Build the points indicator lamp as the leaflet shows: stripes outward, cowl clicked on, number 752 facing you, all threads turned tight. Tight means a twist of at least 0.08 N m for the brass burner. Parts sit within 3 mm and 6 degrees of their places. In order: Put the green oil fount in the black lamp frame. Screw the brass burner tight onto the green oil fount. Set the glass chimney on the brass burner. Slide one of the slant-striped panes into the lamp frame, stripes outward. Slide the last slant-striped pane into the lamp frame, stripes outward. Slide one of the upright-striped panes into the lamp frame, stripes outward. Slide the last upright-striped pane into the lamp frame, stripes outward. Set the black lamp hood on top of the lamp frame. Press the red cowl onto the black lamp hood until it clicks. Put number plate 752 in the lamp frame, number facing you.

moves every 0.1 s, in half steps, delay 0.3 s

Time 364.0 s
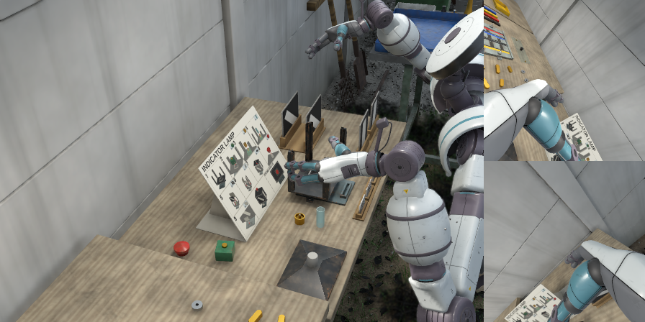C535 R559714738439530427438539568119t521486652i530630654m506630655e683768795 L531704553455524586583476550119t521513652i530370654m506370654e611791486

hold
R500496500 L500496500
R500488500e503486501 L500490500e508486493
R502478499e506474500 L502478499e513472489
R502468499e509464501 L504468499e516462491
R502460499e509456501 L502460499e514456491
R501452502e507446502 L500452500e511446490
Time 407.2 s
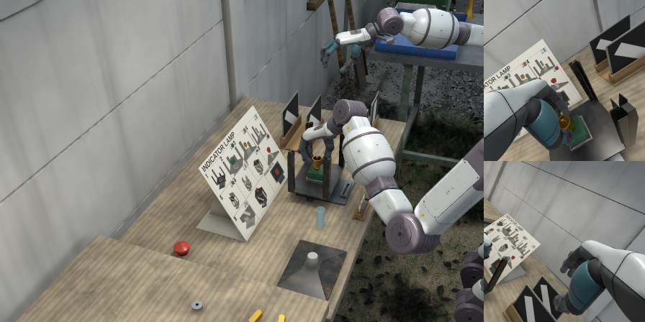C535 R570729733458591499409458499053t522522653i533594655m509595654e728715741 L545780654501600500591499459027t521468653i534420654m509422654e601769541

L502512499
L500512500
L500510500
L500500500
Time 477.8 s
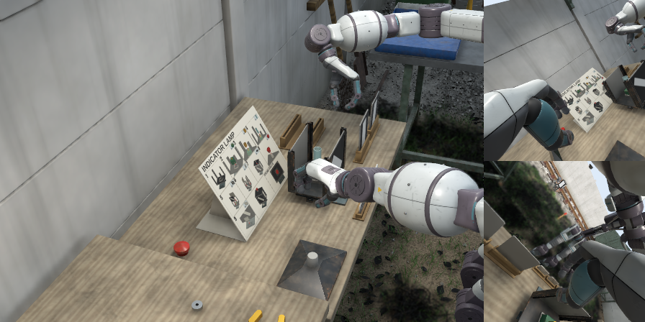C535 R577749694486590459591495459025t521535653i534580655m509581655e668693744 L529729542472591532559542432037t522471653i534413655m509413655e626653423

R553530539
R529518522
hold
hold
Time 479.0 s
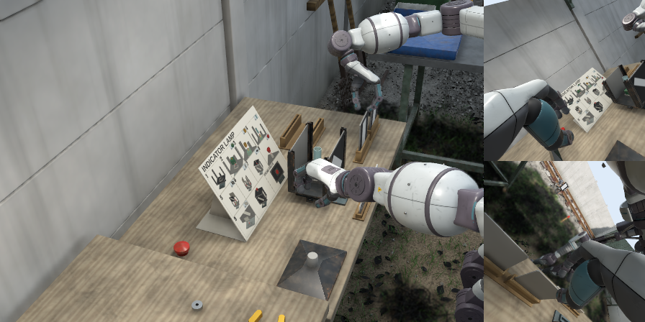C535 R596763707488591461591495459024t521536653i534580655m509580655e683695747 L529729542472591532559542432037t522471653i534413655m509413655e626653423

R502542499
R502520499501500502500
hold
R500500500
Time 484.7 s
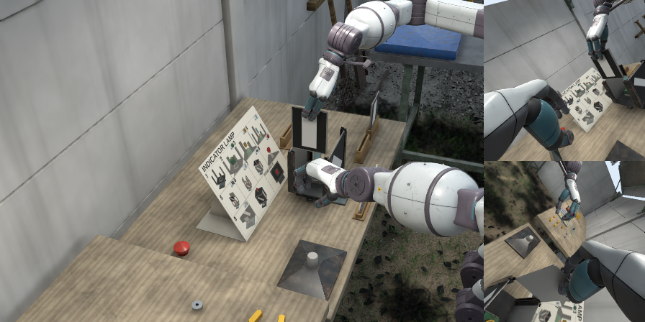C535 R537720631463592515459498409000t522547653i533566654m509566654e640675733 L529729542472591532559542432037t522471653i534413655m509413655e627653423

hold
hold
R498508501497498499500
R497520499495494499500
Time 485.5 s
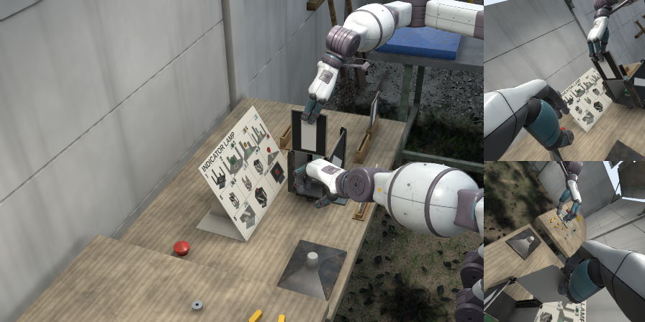C535 R536724631463592512462496408000t522547653i533566655m509566654e640678733 L529729542472591532560542432037t522471653i534413655m509413655e626653423

R500582500e504536495
R500584500e504538495
R500582500
R500584500
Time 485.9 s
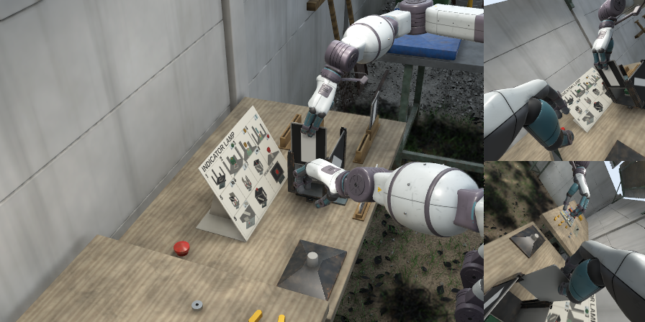C535 R536739631463592512462496408000t522547653i533566655m509566654e641685732 L529729542472591532560542432037t522471653i534413655m509413655e626653423

R500578500
R500574500
R498560501
R498540501
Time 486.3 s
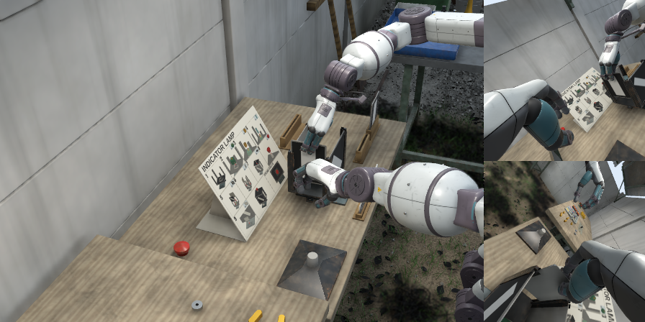C535 R536756631463592512462496408000t522547653i533566655m509566654e642694731 L529729542472591532559542432037t522471653i534413655m509413655e627653423

R498518501
hold
hold
hold
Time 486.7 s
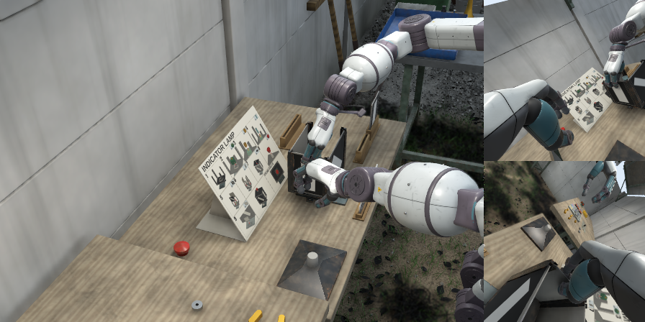C535 R536765631463592512462496408000t522547653i533566655m509566654e643699730 L529729542472591532559542432037t522471653i534413655m509413655e627653423

R498500501
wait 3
Rt501518493i498491496m499491496
R498502501t500508498i499496499m499496499
Rt500499500i500501500m500501500
hold
Ri500501500
Rt500500499i500501500m500501500
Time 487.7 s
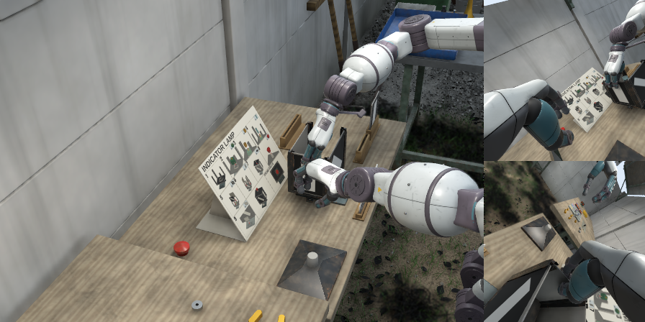C535 R536765631463592512462496408000t522546653i534566655m509566655e643699730 L529729542472591532559542432037t522471653i534413655m509413655e627653423

R498502501t500498500i500502500m500502500
Rt500496500i500505500m500505500
Rt500496500i500504500
Rt500498500i500505500m500504500
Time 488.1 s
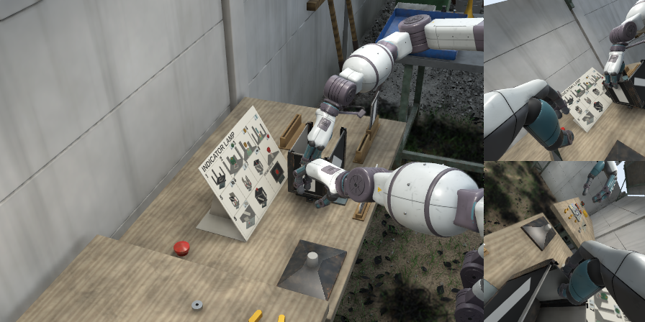C535 R536765631463592512462496408003t522544653i534568655m509568655e643700730 L529729542472591532559542432037t522471653i534413655m509413655e626653423

Ri500502500
Rt500498501i500504500m500504500
Rt500499501
Rt500499500
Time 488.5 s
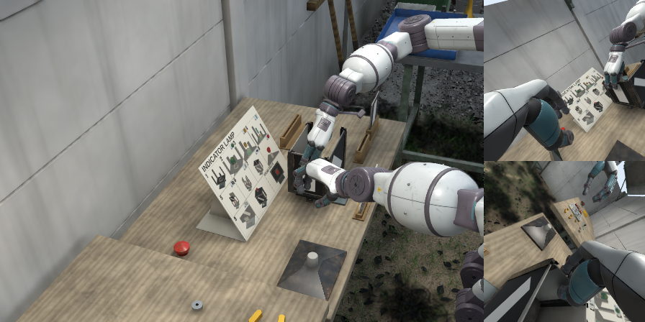C535 R536765631463592512462496408012t521541653i534573655m509573654e643700730 L529729542472591532559542432037t522471653i534413655m509413655e626653423

hold
hold
R500498500
R502486499
R504470500t500499500m500501500
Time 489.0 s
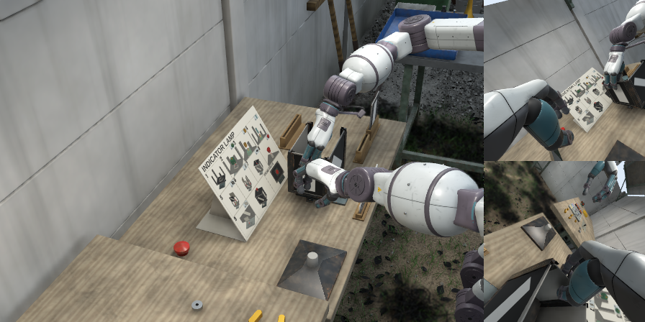C535 R536765631463592512462496408016t521540653i534576655m509576655e643700730 L529729542472591532559542432037t522471653i534413655m509413655e627653423

R508446502500504500500
R515426505500508500500i500501499
R526422520500518500500i500501500
R538434538500530500500m500501500
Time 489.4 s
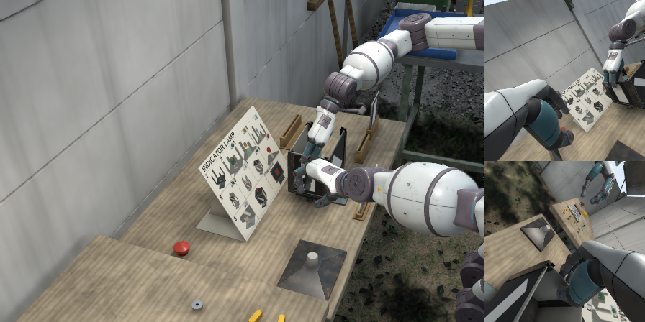C535 R537759631463592512461496408017t521539653i534576655m509577655e643697731 L529729542472591532559542432037t522471653i534413655m509413655e627653423

R547450551500538500500i500501500e550484533
R549454555501540502500t500499500e552486532
R549460559501540502500e554488529
R549468564500540500500t500499500i500501500m500501500
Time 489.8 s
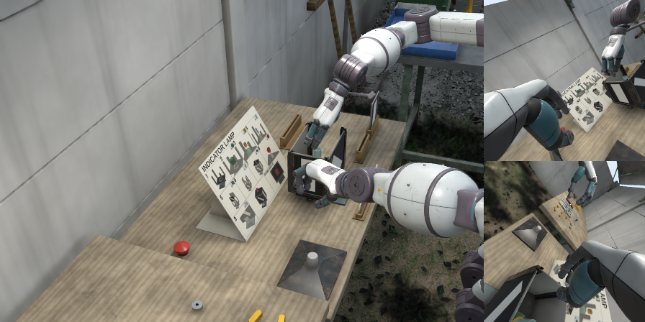C535 R544745638465592519445496417018t521539653i534577655m509578655e650693736 L529729542472591532559542432037t522471653i534413655m509413655e626653423

R552476572502540499500
R555484577502540499500t500499500i500501500
R559492584503538501500
R560502590503538501500t500499500i500501500e581492527
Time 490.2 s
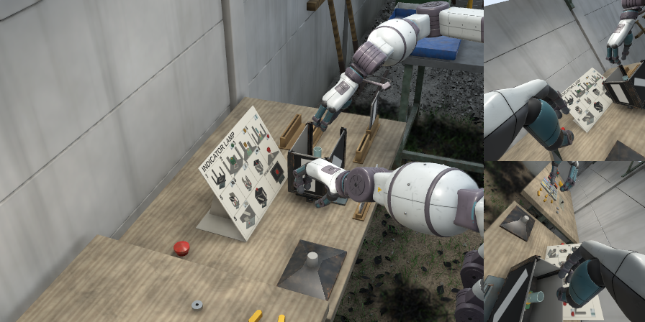C535 R554738652471592528423495436020t521538653i534578655m510579655e663691742 L529729542472591532559542432037t522471653i534413655m509413655e627653423

R559516593502536499500e584492525
R558524594502534499500t500499500i500501500m500501500e587494521
R558532594502532499500e587496518
R558530594502530499500i500501500e588492515
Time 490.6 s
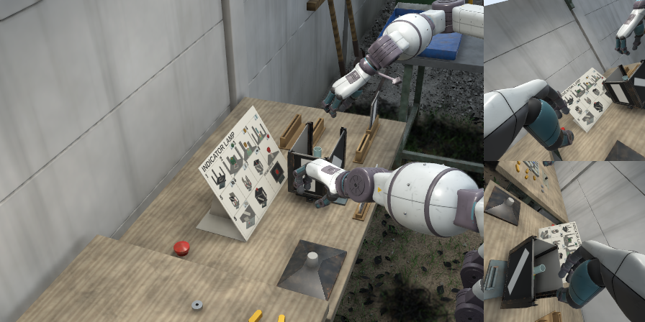C535 R567738670479591535409495459021t521537653i534579654m510579655e679690748 L529729542472591532559542432037t522471653i534413655m509413655e627653423

R558532594502530499500e586492512
R559530593500532500500t500499500m500501500e586488508
R559530593500532500500
R559528593502532499500i500501500
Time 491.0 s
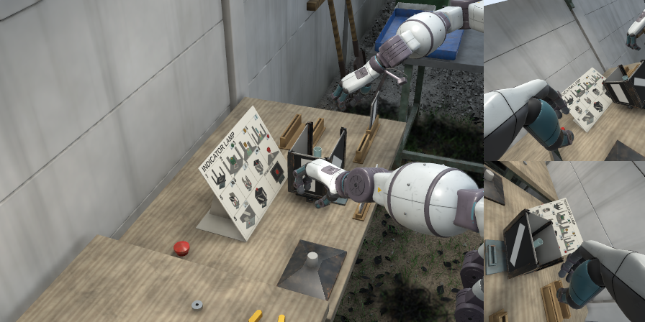C535 R579744690488591539402495480023t521536653i534580654m510580655e698688751 L529729542472591532559542432037t522471653i534413655m509413655e626653423

R559530593502532499500
R559528593502532499500
R559526593502534499500
R559526593502534499500t500499500m499501500
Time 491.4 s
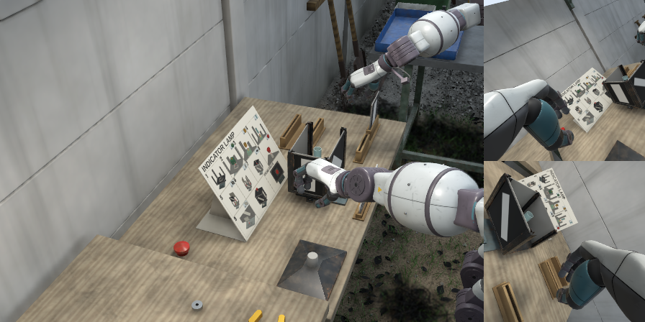C535 R592750709497591541400495502025t521536653i534581655m510580655e715685751 L529729542472591532559542432037t522471653i534413655m509413655e627653423

R558526591500532500500
R559524588500532500500
R550520577502528499500
R539516558502522499500
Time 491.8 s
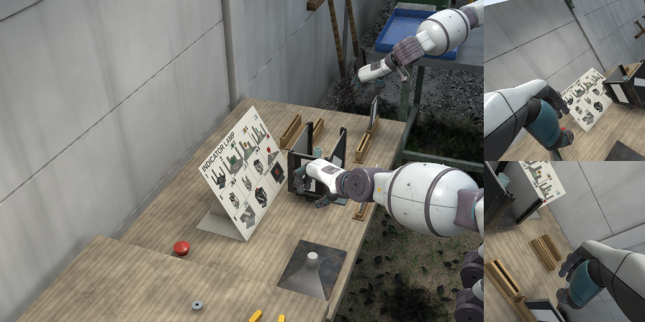C535 R605756728507591540403496526026t521535653i534581655m509581655e728681750 L529729542472591532559542432037t522471653i534413655m509413655e627653423

R521508532502512499500
R509502511
R500500500
R499500498500500500500
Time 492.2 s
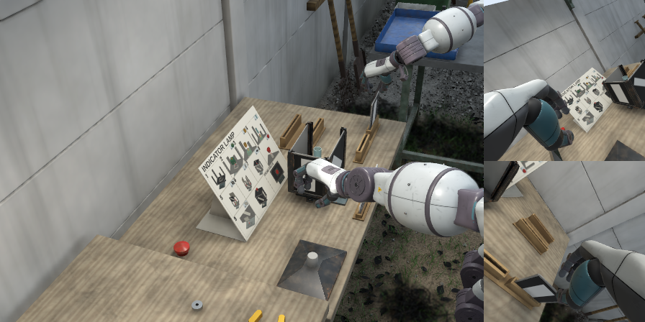C535 R613759741513591539409496541026t521535653i534581655m509581655e735678749 L529729542472591532559542432037t522471653i534413655m509413655e626653423

R500502500i500499500m500499500
R500516500t501502500
R501534502t501508498i499496499m500496498e492502502
R499552503498500501500t500501500i500499500m500499500
R499556505i500501500
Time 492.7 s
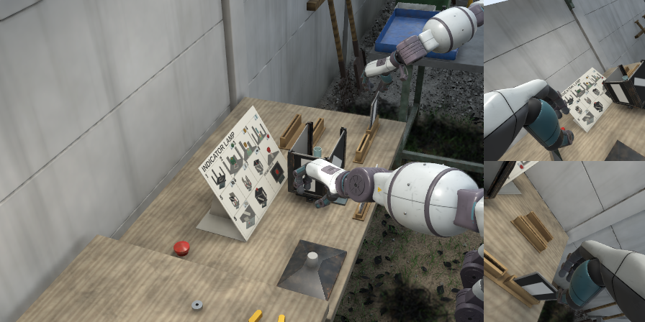C535 R613760741513591539409496541025t521535653i534580655m509581655e735679749 L529729542472591532559542432037t522471653i534413655m509413655e626653423

R499556503i501501501
R498544501i500501500
R500526500
hold
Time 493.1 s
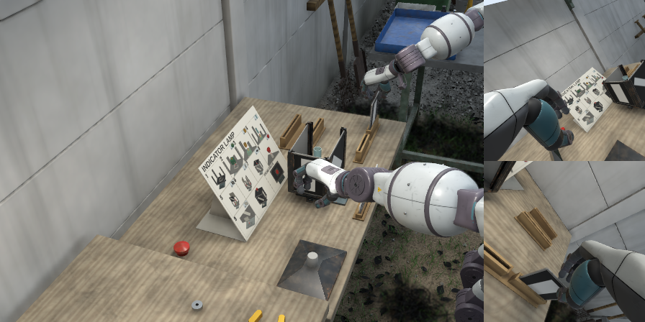C535 R613771741513591538409496541023t521537653i534580654m509580655e732681749 L529729542472591532560542432037t522471653i534413655m509413655e626653423

R500500500
Rm500499500
Rt500504500i500496500m500495500
hold
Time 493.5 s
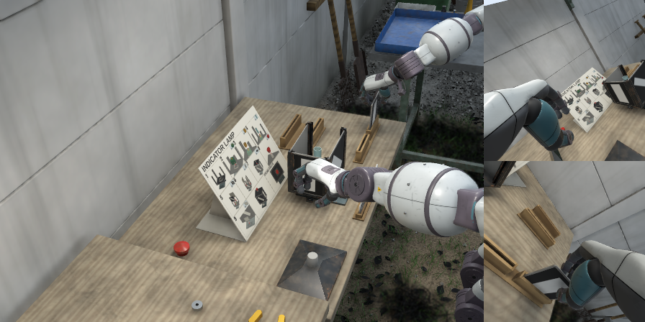C535 R613774741513591538409496541023t521536653i533580654m509580655e731682749 L529729542472591532559542432037t522471653i534413655m509413655e627653423

Ri500496500m500495500
Rt500503500i500496500m500495500
Rt500503500i500496500m500495500
Rt500503500i500496500m500495499
Rt500503500i500496500m500495499
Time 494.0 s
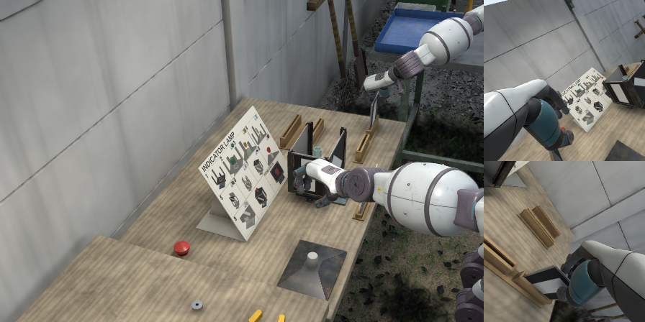C535 R613774741513591538409496541015t521540653i533576654m509574655e731682749 L529729542472591532559542432037t522471653i534413655m509413655e626653423

Rt500503500i500496500m500495500
Rt500504500i500495500
Rt500504500i500495500m500501500
Rt500499500i500495500
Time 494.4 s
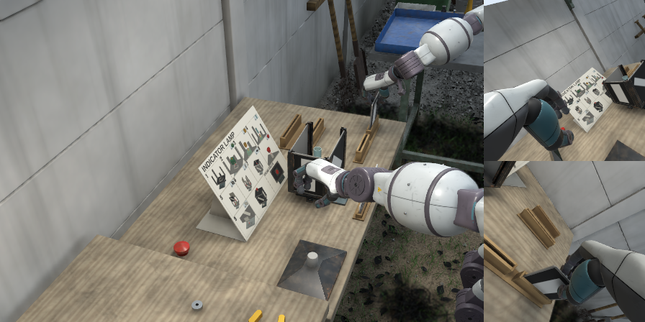C535 R613774741513591538409496541006t521544653i533571655m509568654e731682749 L529729542472591532559542432037t522471653i534413655m509413655e626653423

Rt501506498i499498499m500495498
Rt502515495i498495497m500491497
Rt503523491i498491495m499488494
Rm499489495
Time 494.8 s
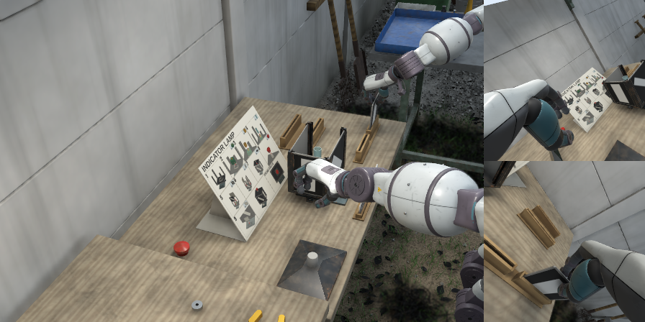C535 R613774741513591538409496541002t521545653i534567655m509568654e731682749 L529729542472591532559542432037t522471653i534413655m509413655e627653423

hold
hold
Rt502521492
Rm498488494
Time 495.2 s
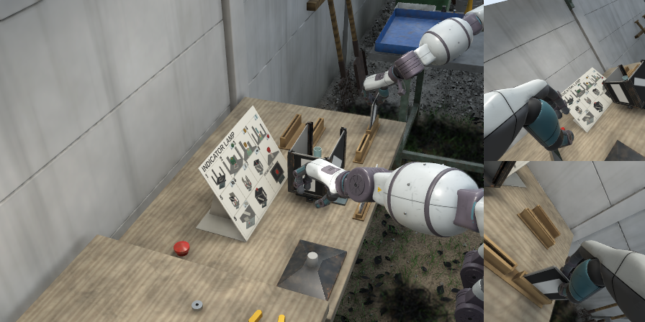C535 R613774741513591539409496541000t522547652i534566654m509566654e731682749 L529729542472591532559542432037t522471653i534413655m509413655e626653423

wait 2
R500478500
R500456500
R499434498
R494426490500494500500
R474420467500476500500
R451424441500458500500
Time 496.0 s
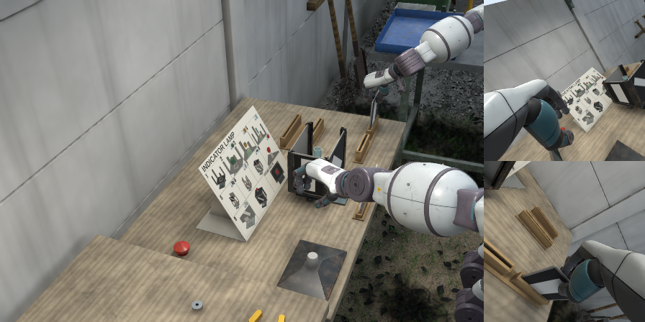C535 R613769741513591539409495541000t522547652i534566654m509566654e733680749 L529729542472591532559542432037t522471653i534413655m509413655e626653423

R436430424499446498500
R429434419499442498500
R427434420500440500500e466494509
R428432422500438500500
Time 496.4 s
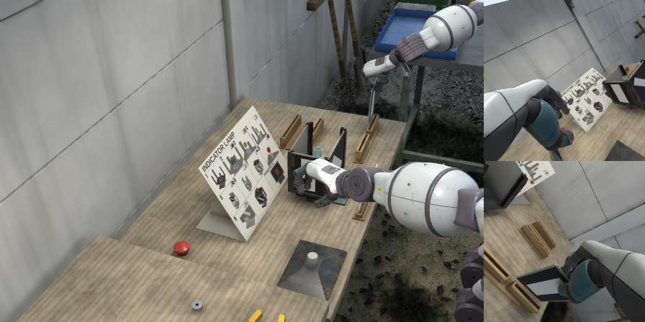C535 R606753733505591541402495521000t522547652i534567654m509566654e733678750 L529729542472591532559542432037t522471653i534413655m509413655e627653423

R429426426498438501500
R430424428497438499500
R428430424497438499500
R425440419500438500500
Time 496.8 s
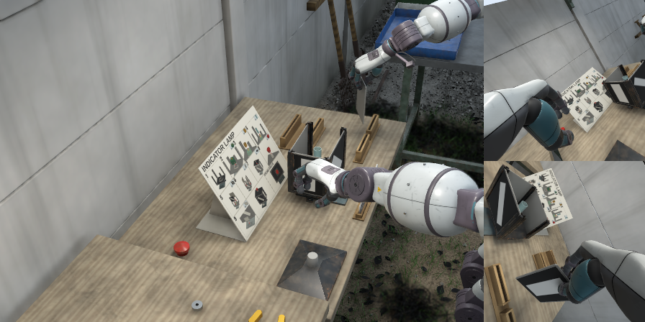C535 R591739717488591540402497479000t522547652i534567654m509566654e724677751 L529729542472591532559542432037t522471653i534413655m509413655e626653423

R423452413500438500500
R424462410500438500500e396500501
R428472410497442499500
R434478416497448499500
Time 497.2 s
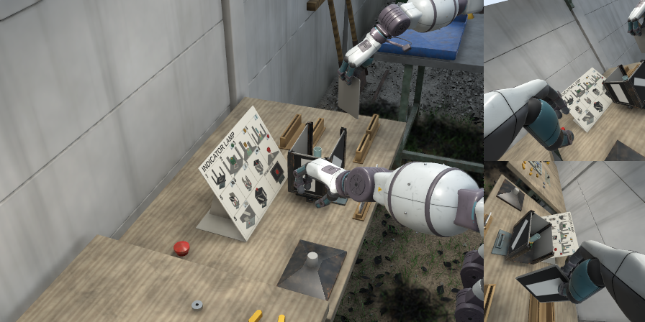C535 R576726701473591531421497439000t522547652i534567654m509566654e708678753 L529729542472591532560542431037t522471653i534413655m509413655e626653423

R448486431500458500500
R462492451500470500500
R482496473500484500500
R495498491
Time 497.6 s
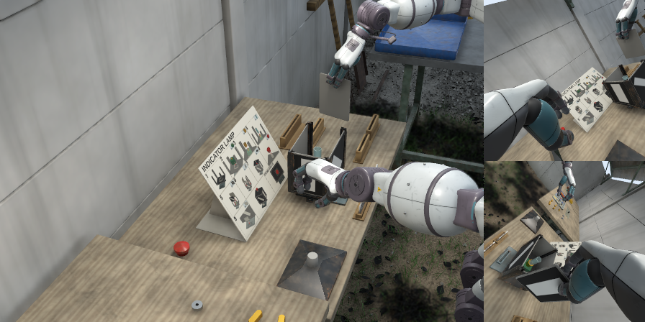C535 R561720682464591518450497413000t522547652i534567654m509566654e687679751 L529729542472591532560542432037t522471653i534413655m509413655e627653423

R501500502498500501500
R501500502
hold
hold
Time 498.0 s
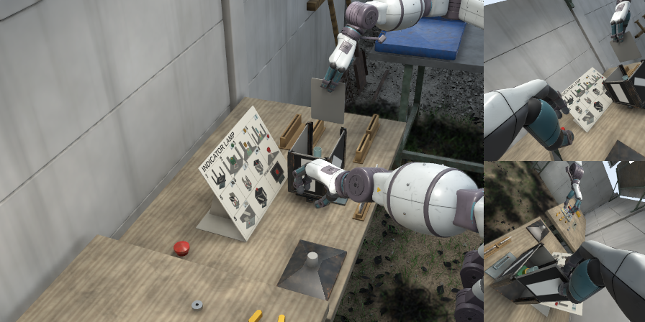C535 R557720677462591515459498409000t522547652i534567654m509566654e683680750 L529729542472591532559542432037t522471653i534413655m509413655e626653423

R500508500500494500500
R499516498499490503500
R500528500499490503500e502508499
R500540500e502508499
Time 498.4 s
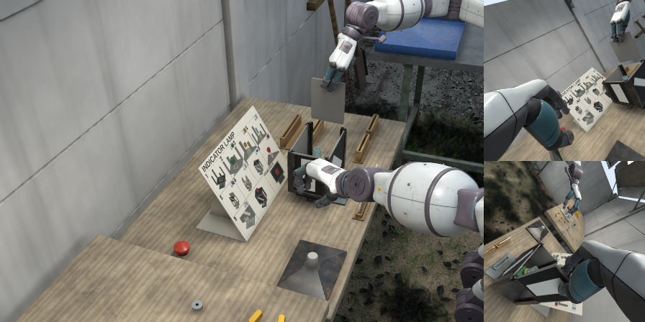C535 R557720677462591514459497409000t522547652i534567654m509566654e683680750 L529729542472591532560542432037t522471653i534413655m509413655e627653423

R500558500
R500576500
R500586500
R500586500
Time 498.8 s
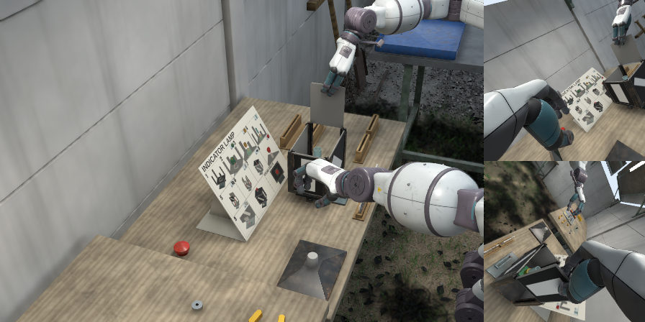C535 R557726677460591511465496407000t522547652i534567654m509566654e684683750 L529729542472591532559542432037t522471653i534413655m509413655e627653423

R500586500e501528495
R501586502
R500584500
R500580500
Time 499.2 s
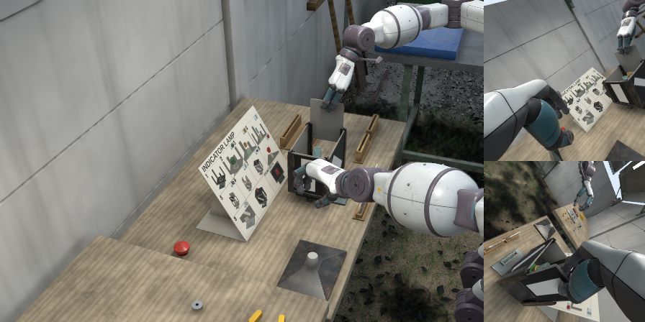C535 R557744677460591511465496407000t522547652i534567654m509566654e684690749 L529729542472591532560542432037t522471653i534413655m509413655e627653423

R498564501
R499544503
R499522503
Rt501520493m499488494
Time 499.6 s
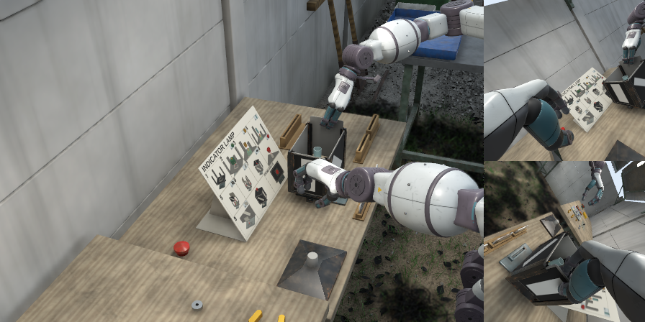C535 R557761677460591511465496406000t522547652i534567654m509566654e684696747 L529729542472591532560542432037t522471653i534413655m509413655e627653423

hold
hold
R498500501
hold
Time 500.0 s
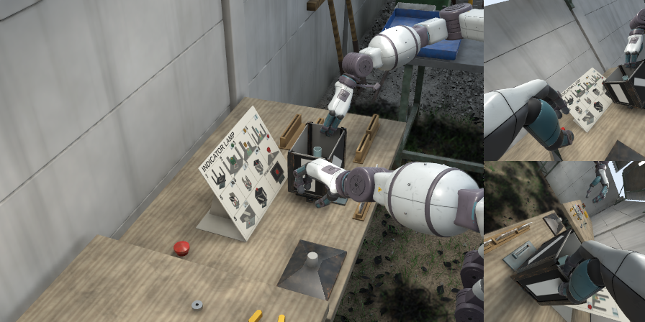C535 R557765677460591511465496406000t522547652i534567654m509566654e684697747 L529729542472591532559542432037t522471653i534413655m509413655e627653423

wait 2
R499502503t501517494i498493498m498489495 L499518503495502499500t500501500i500499500
Rt500507498i499497499m499495498 L501538506488504500500t500502500m500499500
Rt500499500i500500499m501500500 L503566512482508501500t500505500i500495500m500495500
Ri500501500m501500500 L505582516476510503500t500501500i500499500m500499500
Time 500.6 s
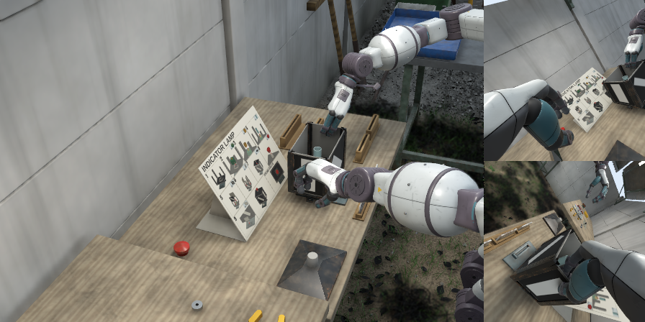C535 R557765677460591511465496406000t522547653i534567654m509566654e684697747 L529730542473591531559541431038t522471653i534413655m509413655e626653423

Rt500499500i500501500m500501500 L507600519470512504500t500503500i500497500m500497500
R499498503i500501500 L507608519467514508500t500501500i500499500m500499500
R501486502t500498500i500502500m500502499 L509612520467516510500t500505500i500496500m500495500
R503468501t500494500i500506500m500507499 L509612520467516510500i500496500
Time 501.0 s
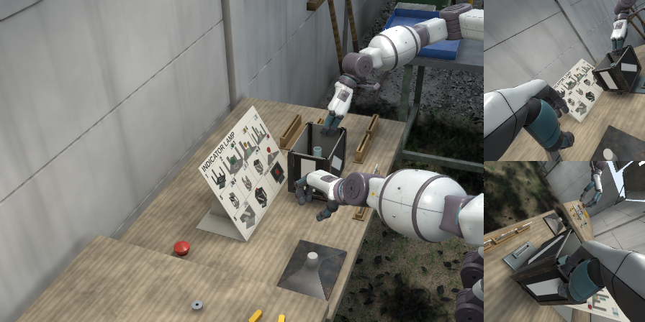C535 R557765677460591511465496407002t522545653i534569654m510567655e684697747 L530746544473595518554530421043t521474653i534410655m509410655e617661426

R506442503499502498500i500508500m500510499 L510604517468516509500t500504500
R510424513496510498500t500496500i500505500m499508500 L509594516473516509500
R517422548485532495500m499503500 L507574512480512509500
R521430590474554492500e576458518 L508554509485508506500
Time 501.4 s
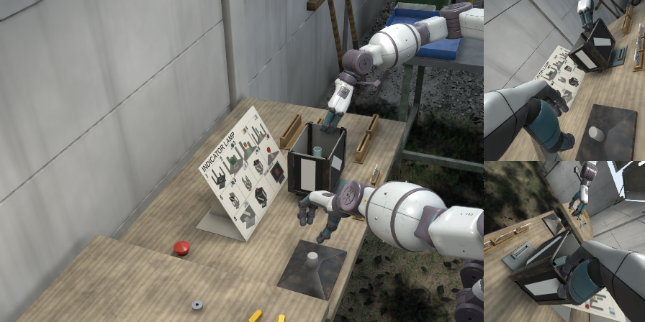C535 R558759678460591512464496407013t522541653i534574654m510574654e685695748 L532769547467594499543514411052t521478653i534406655m509405655e605673432

R527438617465566493500m500499500e593458517 L505526504490504503500
R525440622464570498500e600462513 L504508502497502502500
R526448624463570503500e604468506
R526452624464570510500e605470501
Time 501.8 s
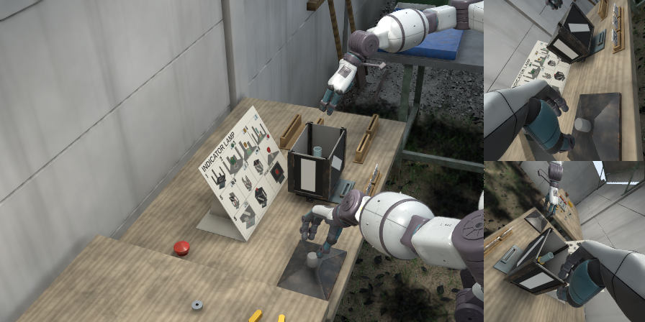C535 R561744693468594509436485425016t522540653i534576654m509577654e698687751 L532781549463592491536505407053t521479653i534405655m509405655e600680435

R529456620468568512500e597470496
R527464609471562515500
R522468589479548515500
R516482563487534513500
